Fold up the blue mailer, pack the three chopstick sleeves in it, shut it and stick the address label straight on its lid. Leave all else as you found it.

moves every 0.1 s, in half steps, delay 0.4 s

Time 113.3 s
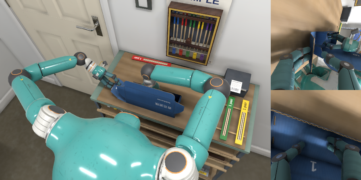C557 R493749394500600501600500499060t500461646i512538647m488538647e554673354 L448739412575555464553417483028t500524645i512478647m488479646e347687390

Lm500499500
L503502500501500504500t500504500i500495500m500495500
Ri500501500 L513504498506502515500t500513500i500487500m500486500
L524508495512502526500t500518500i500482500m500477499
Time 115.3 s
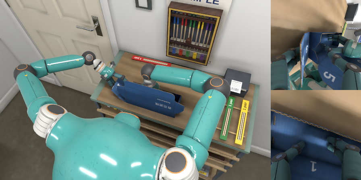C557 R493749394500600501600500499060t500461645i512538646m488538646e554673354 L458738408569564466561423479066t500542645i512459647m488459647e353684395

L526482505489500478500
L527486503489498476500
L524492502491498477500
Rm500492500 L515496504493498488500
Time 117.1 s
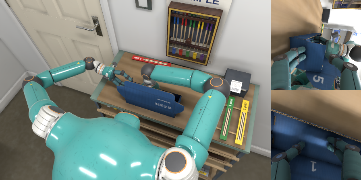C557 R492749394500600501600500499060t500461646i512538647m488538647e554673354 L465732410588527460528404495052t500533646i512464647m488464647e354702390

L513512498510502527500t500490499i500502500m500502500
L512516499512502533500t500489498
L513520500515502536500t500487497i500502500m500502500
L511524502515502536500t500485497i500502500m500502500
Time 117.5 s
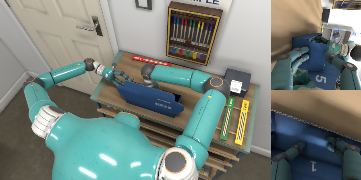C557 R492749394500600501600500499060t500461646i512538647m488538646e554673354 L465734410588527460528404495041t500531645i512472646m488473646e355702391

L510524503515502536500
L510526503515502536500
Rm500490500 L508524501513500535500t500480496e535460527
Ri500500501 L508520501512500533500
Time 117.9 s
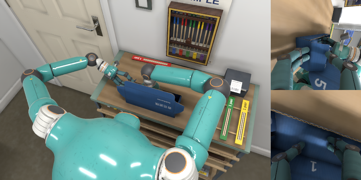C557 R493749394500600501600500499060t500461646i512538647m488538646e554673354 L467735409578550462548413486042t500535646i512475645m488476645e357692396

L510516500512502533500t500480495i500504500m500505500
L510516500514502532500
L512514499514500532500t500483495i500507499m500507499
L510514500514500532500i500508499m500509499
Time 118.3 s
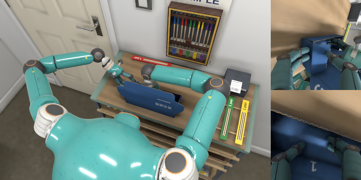C557 R493749394500600501600500499060t500461645i512538646m488538646e554673354 L468738409562572468568431475043t500535647i512474645m488474645e363683402

L506518501514502532500i500509498m500510498
L502520503514502532500
L498520504514502532500t500488496i500512497m500513497
Ri500501500m500492500 L494520505513502528500t500491498i500510498m500511498
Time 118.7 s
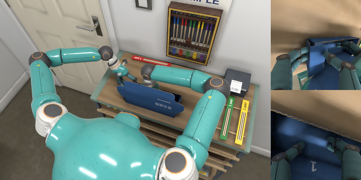C557 R493749394500600501600500499059t500461646i512538647m488537647e554673354 L469740409541588475582452468037t500528646i512474645m488473645e373676407

L494526505509500518500i500508499
L496526505503500508500t500493499i500503501m500503501
L498520504t500498501i500499502m500499502
Lt500500502i500498502m500498502
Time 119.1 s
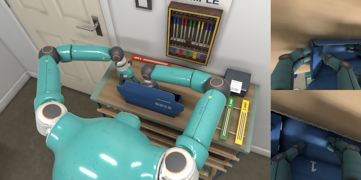C557 R493749394500600501600500499059t500461646i512537647m488537647e554673354 L469743409519597484590477463017t500516642i512482643m488482643e384673411

Rm500493500 Lt500502502i500498501m500498501
Lt500500501i500497502m500498502
Lt500506501i500495502m500495502
Lt500511502i500492502m500492502
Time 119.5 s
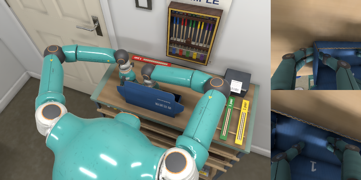C557 R493749394500600501600500499059t500461646i512537646m488537646e554673354 L468747409511599488591486462008t500512642i512487644m488488644e389674411

Rm500494501 Lt500512501
Lt500509500m500495500
Lt500505500
Ri500502501 Lt500502500
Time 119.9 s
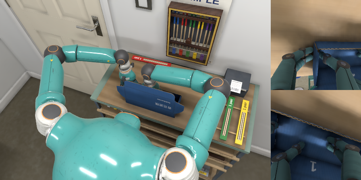C557 R493749394500600501600500499059t500461646i512537646m488537646e554673354 L468748409511599488591486462014t500516645i512484646m488484646e389674411

Lt500499500
Lt500501500i500501500m500501500
Rm500494501 L500502503i500505500m500505500
Rt500499500 Lt500500499
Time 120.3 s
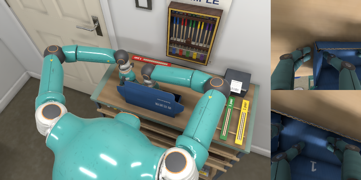C557 R493749394500600501600500499059t500461646i512538646m488537646e554673354 L468748409511599488591486462033t500528646i512478647m488478647e388674411

L498502504t500499500i500505500m500505500
Lt500499500i500505500m500505500
L498500504t500500501i500505500m500505500
Ri500501500m500495500 Lt500500499i500506500m500505500
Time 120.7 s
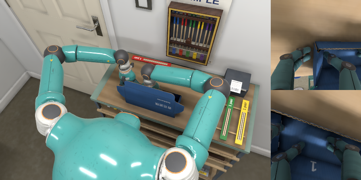C557 R492749394500600501600500499059t500461646i512538647m488537647e554673354 L468748409511599488591486462033t500529646i512479647m488479647e388674411

L500500503t500499500i500506500m500505500
L500500503i500506500m500505500
L498500504t500499500i500506500m500505500
Rm500495501 Li500503500m500505500
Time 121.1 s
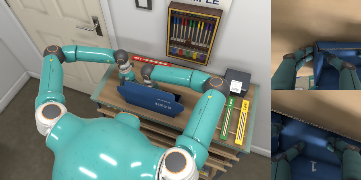C557 R492749394501600501600499499059t500461645i512538647m488537647e554673354 L467747410511599488591486462028t500530646i512485647m488485647e388674411

Rt500500501 Li500500499m500505500
Lt500492498i500506497m500504498
Lt500481494i500515493m500511494
Rm500495501 Lt500472489i500521489m500519489
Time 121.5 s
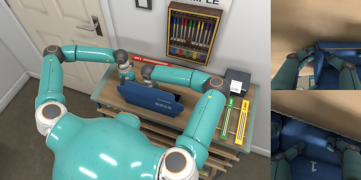C557 R492749394501600501600499499059t500461645i512538646m488537646e554673354 L467747410511599488591486462022t500530646i512491647m488490647e388674411

Rt500499501 L501500502i500521489m500520489
L504498502500502500500t500481492i500522489m500520490
hold
Ri500500501 L507492500t500482492
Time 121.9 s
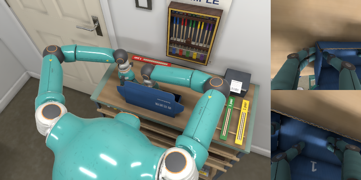C557 R492749394500600501600500499059t500462645i512538646m488538646e554673354 L467747410510599488591486462012t500523644i512494646m488494646e388674411

L507492500
Rt500498501 L507490500
Li500520489
Ri500499501
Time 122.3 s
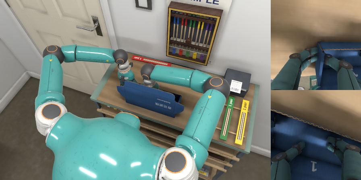C557 R492749394500600501600500499059t500462645i512539646m488538646e554673354 L466748410509599488591487461001t500517643i512499645m488499644e388674411

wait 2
R503486500t500504501i500495500m500492500 L507494500
R502446503498500504500t500512500i500488500m500487500 L507498500
R495428506499504523500i500488500m500487500e530470480 L503504500
R487442500498508541500t500513500i500487500m500487500 L500510500
R482466496498510554500t500513500i500487500m500487500 L500510497
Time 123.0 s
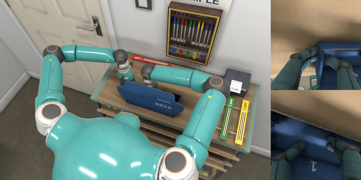C557 R493748394501600501600499499059t500462646i512538647m488537647e554673354 L466747410509599488591487461001t500517643i512500645m488499645e388674411

R478480494497510560500t500513500i500487500m500488500
R477488492498510561500t500506499i500492499m500494499
R474488492498510561500t500506499i500493499m500495499
R474488492496512562500t500506498i500495498m500495498
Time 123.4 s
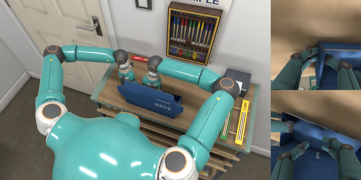C557 R491736394485599500599515496034t500473646i512526647m488523647e560669350 L467748410510599488591486461000t500518643i512501645m488500644e388674412

R474490495498512561500t500515493i500489495m500488495
R464492502499510553500t500502500i500498500m500499500
R450496510498508541500t500507497i500494498m500495498
R439502518498504524500t500494504i500504503m500505503
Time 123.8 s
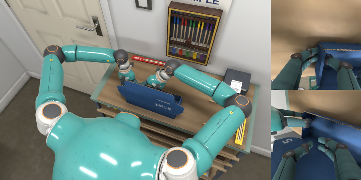C557 R484731393438579502578561488010t500486645i512513646m488512646e571682339 L467748410510599488591486461000t500518643i512501645m488500644e388674411

R435506523t500501500i500499500m500499500
R437506526t500494503i500504502m500504502
R442506523500500500500e461498539
R465504513 L500504500
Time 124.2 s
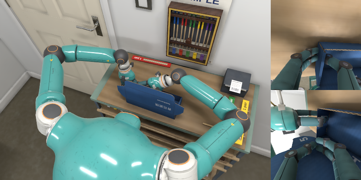C557 R474729394415553506551584482000t500494642i512507644m488506644e573698332 L467748410510599488591486461000t500518643i512501645m488500644e388674411

hold
R500502500
hold
hold
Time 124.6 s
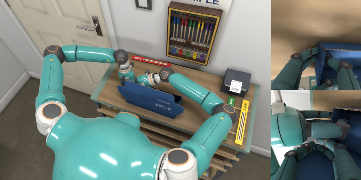C557 R461729399414551506549585482004t500489645i512510646m488509646e564700340 L467748410510599488591486461000t500518643i512501645m488500644e388674411

R506516501500504500500
R511528502500506500500
R510528500
R507518500
